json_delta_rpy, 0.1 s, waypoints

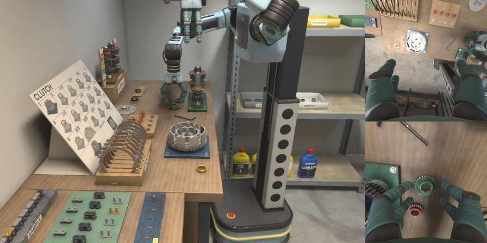R 438 70 47, 1 0 -100, 100 -3 1, 54, tips 19 -35 131, 19 35 131, -19 35 131, -19 -35 131. L 404 381 386, 0 0 -100, 0 -100 0, 112, tips 19 66 131, 19 -66 131, -19 -66 131, -19 66 131. Base. Camera 545 1430 561, -10 -90 -42, -99 11 0

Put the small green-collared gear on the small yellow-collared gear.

{"right": {"position": {"x": 0.0, "y": 0.0, "z": -4.0}, "rotation": {"roll": -0.8, "pitch": -0.4, "yaw": -0.1}, "thumb": {"thumb_x": 0.0, "thumb_y": -0.2, "thumb_z": 0.0}, "index": {"index_x": 0.0, "index_y": 0.6, "index_z": -0.1}, "middle": {"middle_x": 0.0, "middle_y": 0.1, "middle_z": -0.1}, "ring": {"ring_x": 0.0, "ring_y": -0.2, "ring_z": -0.1}}, "left": {"position": {"x": -0.3, "y": -0.3, "z": 0.4}}, "base": {"forward": 0.0, "left": 0.3, "turn_left": 0.0}}
